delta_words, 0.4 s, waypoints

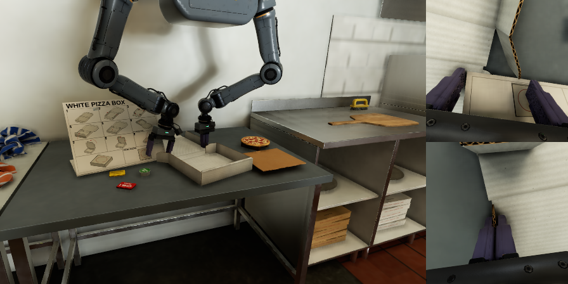R -36 446 1298, -1 100 0, -80 -1 -60, 6. L -239 427 1114, -25 96 -11, -72 -25 -65, 93. Base. Camera 461, 1 31 95, 100 -2 0

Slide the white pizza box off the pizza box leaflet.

R right 9 down 5 away 5 tipaway 0 close 6 L left 6 near 7 B501500500
